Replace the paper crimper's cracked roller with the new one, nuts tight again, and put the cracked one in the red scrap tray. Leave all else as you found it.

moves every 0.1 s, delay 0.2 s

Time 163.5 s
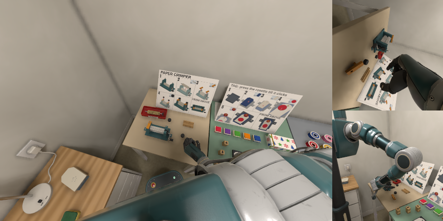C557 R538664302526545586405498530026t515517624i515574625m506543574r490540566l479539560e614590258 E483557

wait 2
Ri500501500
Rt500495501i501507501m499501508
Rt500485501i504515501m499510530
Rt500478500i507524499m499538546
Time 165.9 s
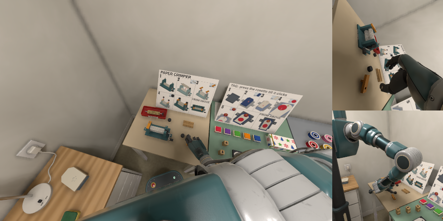C557 R540671302511576564436456563055t515514624i524584625m506584625r490540566l479539560e613590258 E483557

R504509502477531526500t500503500i500499500m500499500
R505510503476532524500t500501500i500498500m500498500
R504512503475531521500t500503500i500498500m500498500
R503514502478526516500t501509499i500495500m500495499r500500498l500500498
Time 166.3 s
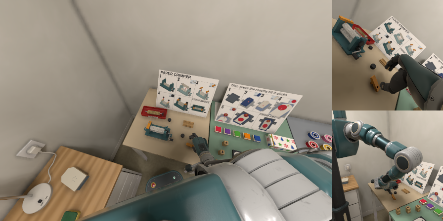C557 R542675302495593537487463592044t515518624i524576625m506576625r490540566l479539560e614590257 E483557

R502516501483520510500t500499500i500500501m501500500r501500500l500500499
R501511500490511505500t500497500i500502500m500501500r500500501l500500501
Rm500502501l500500501
hold
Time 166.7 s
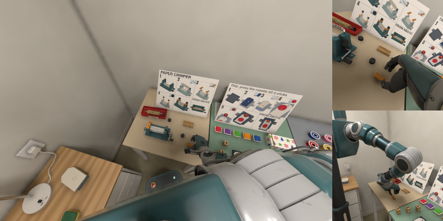C557 R543682301480597511530495595038t515521624i524574626m506574625r490540565l479539559e613591258 E483557

hold
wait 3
R501510499t500504500i500495500m500495500
R502519498t500505500
R502523498t500505500i500495500m500494500e495511497
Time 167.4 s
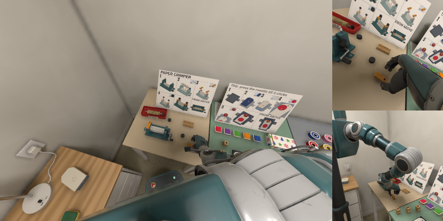C557 R543682301480597510531497595042t515519624i524576625m506575626r490540566l478539560e613591258 E483557

R500519498t500504500i500496500m500494500e495509499
R499511499t500503500i500496500m500494500
Rt500503500i500496500m500494500
Rt500504500i500495500m500494500
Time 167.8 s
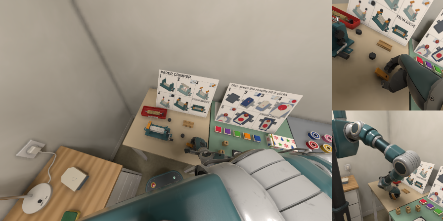C557 R544689301480597510531497595031t515524624i524570625m506569626r490540566l478539560e611595257 E483557

Ri500495500m500494500
Rt500504500i500495500m500494499
R499500500t499504500i500495500m500494499
Rt499499500i500495500m500499500
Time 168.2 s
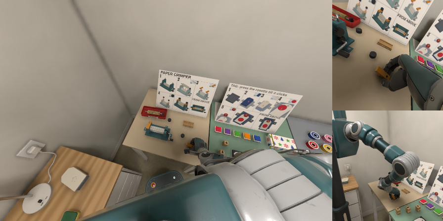C557 R544691301480597510531497595019t516528624i524563625m506560626r490540566l478539560e611596257 E483557

Rt500503499i500499499m500498499
Rt501511497i499497498m500496497r500500498l501500498
Rt502518495i499495498m500493497r500500497
Rt502518495i499493498m499492497r500500497l501500497
